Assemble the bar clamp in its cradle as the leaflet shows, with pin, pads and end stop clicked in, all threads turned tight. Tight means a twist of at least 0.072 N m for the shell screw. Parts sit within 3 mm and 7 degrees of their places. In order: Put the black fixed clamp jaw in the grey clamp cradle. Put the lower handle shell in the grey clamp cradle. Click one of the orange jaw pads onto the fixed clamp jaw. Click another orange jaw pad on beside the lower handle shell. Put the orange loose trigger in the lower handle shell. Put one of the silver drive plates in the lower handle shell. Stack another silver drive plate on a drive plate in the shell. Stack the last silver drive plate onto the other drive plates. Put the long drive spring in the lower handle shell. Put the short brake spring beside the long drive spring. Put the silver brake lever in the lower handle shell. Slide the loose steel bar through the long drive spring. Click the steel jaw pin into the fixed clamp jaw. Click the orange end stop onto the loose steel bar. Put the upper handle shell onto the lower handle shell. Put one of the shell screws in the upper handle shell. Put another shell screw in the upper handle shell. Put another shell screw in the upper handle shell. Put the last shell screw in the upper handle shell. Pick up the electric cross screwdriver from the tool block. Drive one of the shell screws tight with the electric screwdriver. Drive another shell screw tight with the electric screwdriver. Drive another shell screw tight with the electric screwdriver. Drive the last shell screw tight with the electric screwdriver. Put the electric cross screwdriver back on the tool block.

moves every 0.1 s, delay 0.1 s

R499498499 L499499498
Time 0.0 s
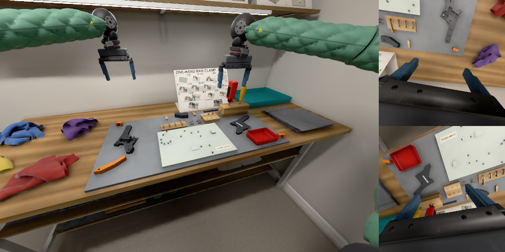C535 R550546397500600500401500483110e652512325 L417541411500600500402500483110e349504304 E490534

B500497501
B500488503
B499477507
B499466511
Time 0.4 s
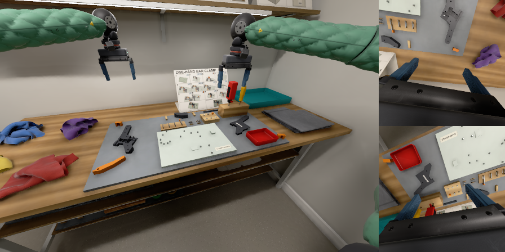C535 R550546397500600500401500483110e653512325 L417542411500600500401500483110e350504305 E490534

R505500499 B499457513
B499448515
B499444517
B499442518
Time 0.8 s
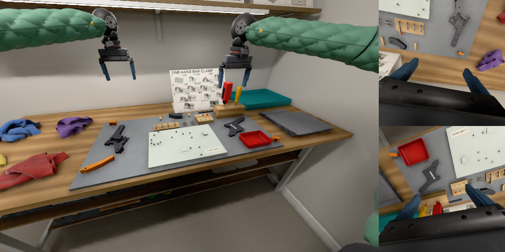C535 R551546397500600500401500483110e651512324 L417541411500600500401500483110e347504305 E490534

B499444517
B499447515
B500453514
B500462511
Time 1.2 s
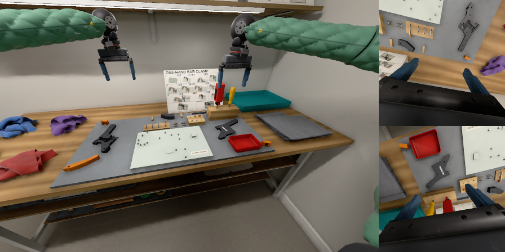C535 R550546397500600500401500483110e650512324 L416541411500600500401500483110e347504305 E490534

L497499499 B499473508
B499484504
hold
hold
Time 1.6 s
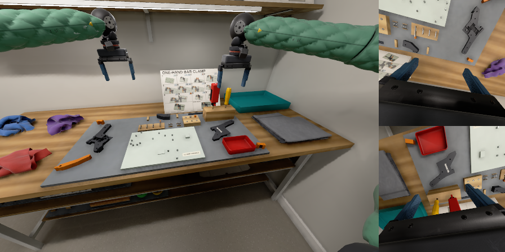C535 R549546397500600500401500483110e651511326 L416541411500600500401500483110e347505304 E490534

hold
hold
hold
hold
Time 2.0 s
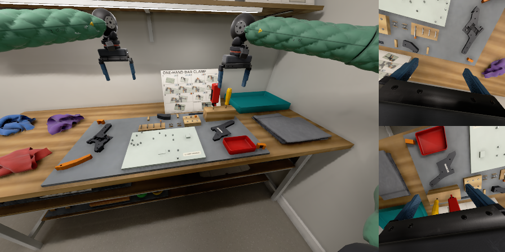C535 R550546397500600500401500483110e653512325 L417541411500600500401500483110e349504304 E490534

hold
R498498498
hold
hold
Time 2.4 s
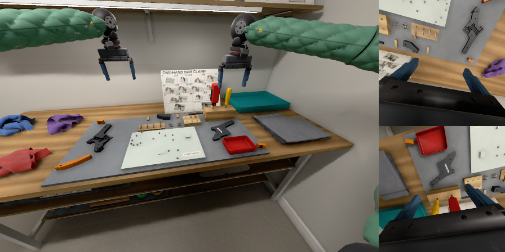C535 R550546397500600500401500483110e652512325 L417541411500600500401500483110e349504305 E490534

E502501
E517506
E539514
E555519
E551518
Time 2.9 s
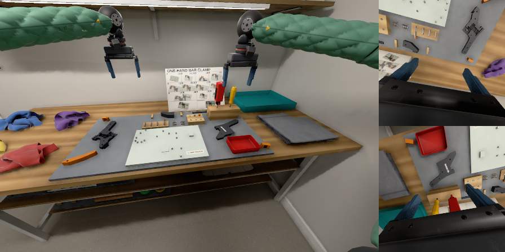C536 R559546394500600500401500488110e658511317 L427541415500600500401500488110e354504313 E493535

hold
hold
hold
hold
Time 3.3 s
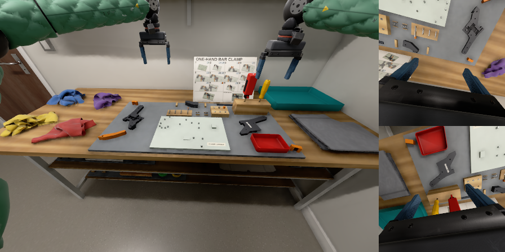C539 R587544382500600500400500505110e671510289 L460539425500600500400500505110e371502337 E503538

hold
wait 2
L504504499500496500460
L510510500500490500460
L519519501500483500460
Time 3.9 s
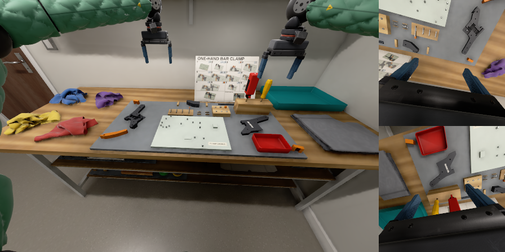C539 R588544382500600500400500506110e671510288 L462540426500600500400500504109e372503338 E503538

L527526503500477500465
L534535503500472500500e527507519
L536538504501469500500e530506519
L538538503501467500500
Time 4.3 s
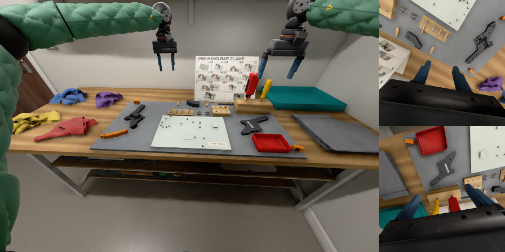C539 R588544382500600500400500506110e671510288 L473551427499600499404499473052e378504343 E503539

L539538503501466499500
L539540504500466499500
L539541504500466499500
L540539504501466500500e541512520
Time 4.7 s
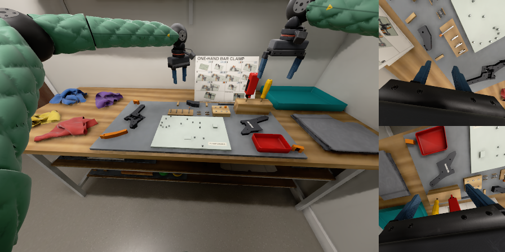C539 R588544382500600500400500506110e671510288 L489568429500600500427499432052e390507349 E503538

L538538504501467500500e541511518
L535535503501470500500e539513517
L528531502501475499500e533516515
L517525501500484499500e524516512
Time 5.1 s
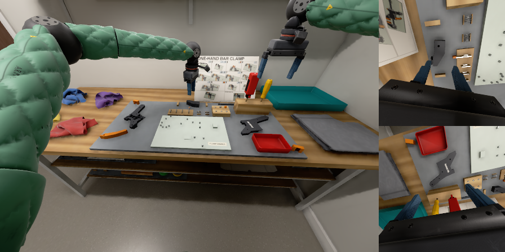C539 R588544382500600500400500506110e671510288 L505584431499600500466499406052e404510355 E503539

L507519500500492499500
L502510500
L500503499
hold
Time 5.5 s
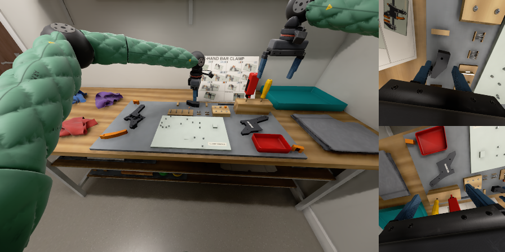C539 R588544382500600500400500506110e671510288 L510593431500600500481500402052e409513358 E503538

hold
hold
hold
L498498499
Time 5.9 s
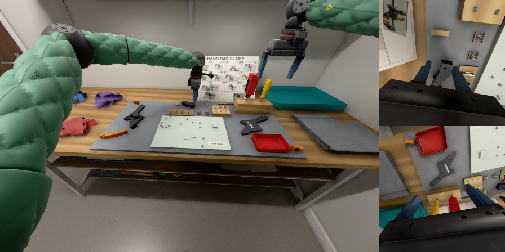C539 R588544382500600500400500506110e671510288 L510593431500600500481500402052e409513358 E503538

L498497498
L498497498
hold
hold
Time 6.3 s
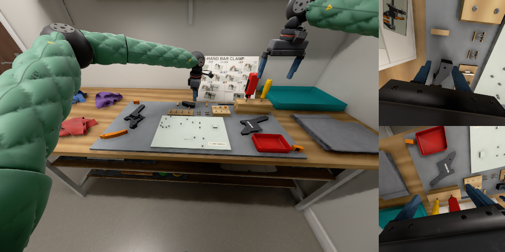C539 R588544382500600500400500506110e671510288 L510593431500600500481500402052e408513358 E503538

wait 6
L495503495
L491509492500499500500
L490514491
L491516492
L495516495
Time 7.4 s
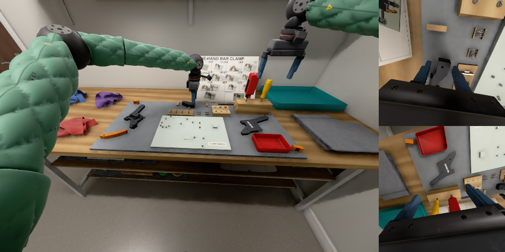C539 R588544382500600500400500506110e671510288 L507596429500600500482500402052e405514357 E503538

L497514498
L500508499
L499501499501500500470
hold
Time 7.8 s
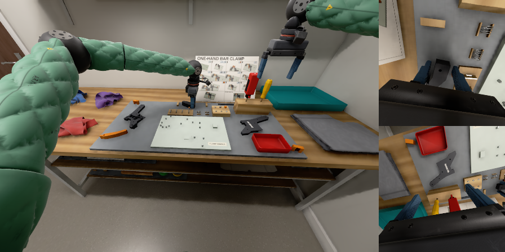C539 R588544382500600500400500506110e671510288 L506603428500600500482500402052e404517358 E503538

hold
hold
hold
L500495499
L499490498
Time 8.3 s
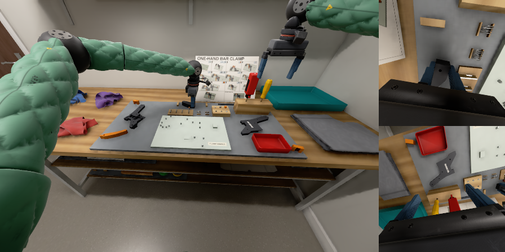C539 R588544382500600500400500506110e671510288 L506603428500600500482500402034e404516358 E503538

L496481494500503500500
L491476488500509500500e495493496
L481480475500520500500e480494492
L471489462499530500500e465500488
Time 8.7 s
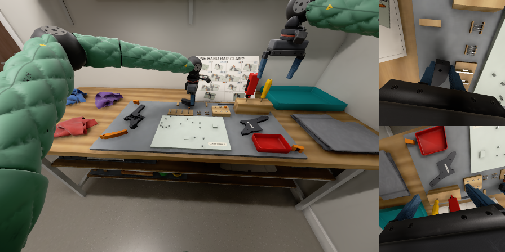C539 R588544382500600500400500506110e671510288 L505596426500600501476501403034e401513356 E503538

L465494453499536500500e456505485
L464496451499538500500e456507483
L464496450500539500500e456507481
L464496450500540500500e456507479
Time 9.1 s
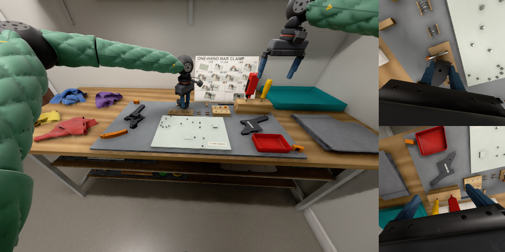C539 R588544382500600500400500506110e671510288 L493593409500600501435501424034e384512349 E503538

L464496451499539501500
L464496452499538501500
L466497454499536500500
L470498459499532500500e468510479
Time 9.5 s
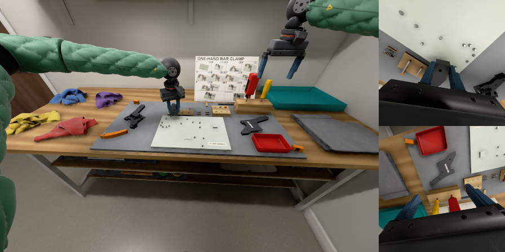C539 R588544382500600500400500506110e671510288 L478592389500600501405500470034e364514338 E503538

L478504470499523501500
L488509483499513501500
L495509492499506500500
L498503498500502500500
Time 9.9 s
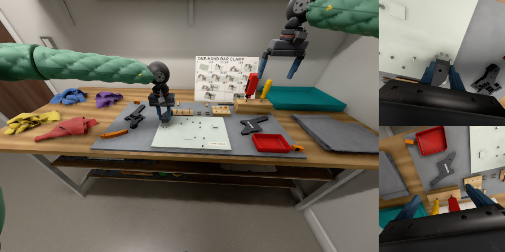C539 R588544382500600500400500506110e671510289 L469594377500600500400500504034e354517331 E503538

hold
hold
hold
hold
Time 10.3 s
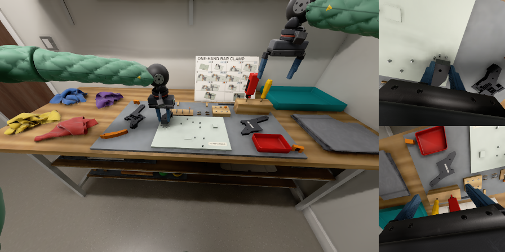C539 R588544382500600500400500506110e671510289 L469595376500600500400500506034e353518331 E503538

hold
hold
L500499499
hold
L500499499
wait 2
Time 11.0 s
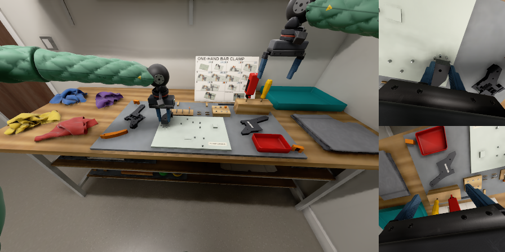C539 R588544382500600500400500506110e671510289 L469595377500600500400500506034e353518331 E503538

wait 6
L499499499
L499500499
L499502499
L499503500501500499500
L499503500
L499501499
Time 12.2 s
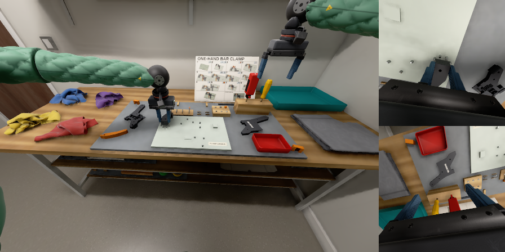C539 R588544382500600500400500506110e671510289 L469596377500600500400500506034e353519331 E503538

L499501498
L499501499
L500502499
L500502499
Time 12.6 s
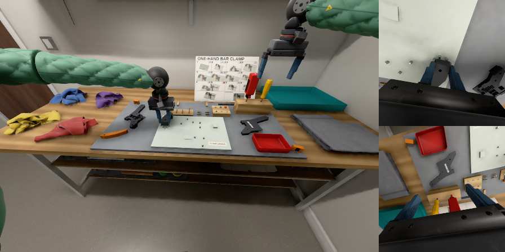C539 R588544382500600500400500506110e671510289 L469598377500600501400500506034e353519331 E503538

L499503499
L499503499
L499503499
hold
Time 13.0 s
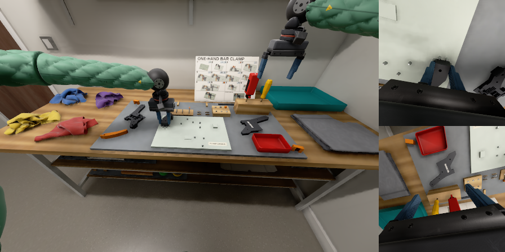C539 R588544382500600500400500506110e671510289 L469599377500600501400500506034e353520331 E503538

hold
L499499499
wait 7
L499499499500500500510
L499499499500500500508
hold
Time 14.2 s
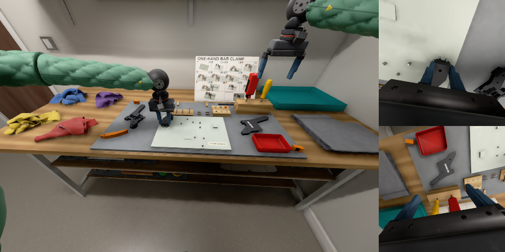C539 R588544382500600500400500506110e671510289 L469599377500600500400500506034e353520332 E503538

hold
L499498499
L500495499
L500492499
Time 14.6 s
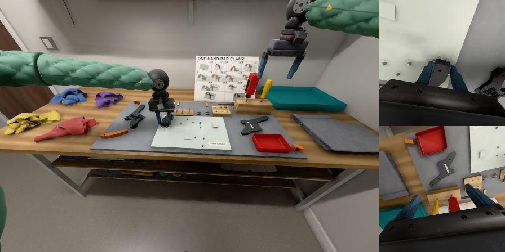C539 R588544382500600500400500506110e671510289 L469599377500600500400500506042e353520332 E503538

L500489499
L498488500
L494485504
L487483509500501500506
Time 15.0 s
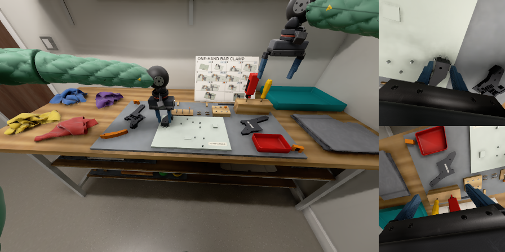C539 R588544382500600500400500506110e671510289 L469596377500600501400500506042e353519331 E503538

L475487519500502500500
L463493527500504500500e486506489
L456498533500504500500e485509489
L455498534500505500500e487509490
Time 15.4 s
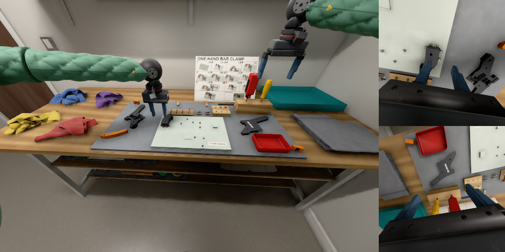C539 R588544382500600500400500506110e671510289 L460591384500600500400500509048e348520327 E503538

L454498535500505500500e489510492
L455497534500504500500
L456497534500504501500
L455497534501505501500
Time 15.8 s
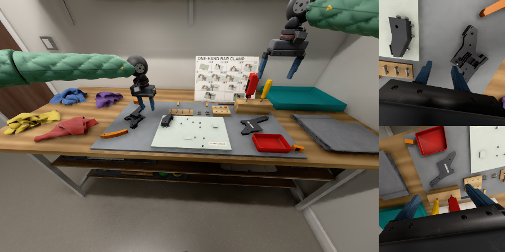C539 R588544382500600500400500506110e671510289 L442591399501600500401501515048e342523321 E503538

L458498532501504500500e498507500
L464500527501503500500e500503501
L476505518e503505505
L487509509500501501500
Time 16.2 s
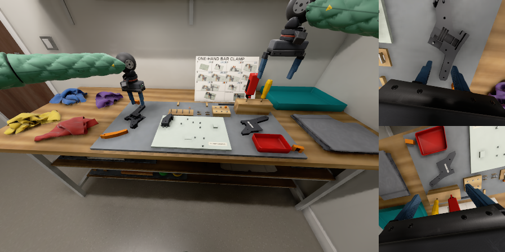C539 R588544382500600500400500506110e672510289 L425591412501600500402501521048e339526319 E503538

L496508502500501501500
hold
hold
hold
